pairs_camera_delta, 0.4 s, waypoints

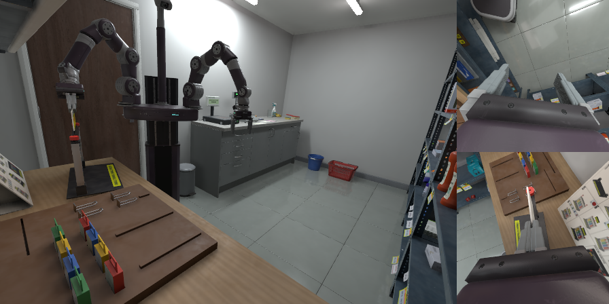R -658 -183 865, 35 87 -36, -82 10 -56, 3. L 74 -119 1203, -7 96 28, 95 -2 31, 94. Base. Camera 438, 7 -96 -28

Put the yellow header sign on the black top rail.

R: position x=+0 y=+5 z=+0 rotation rx=-0.6 ry=+0.1 rz=-0.3 grip=-3 | L: position x=+0 y=+0 z=+0
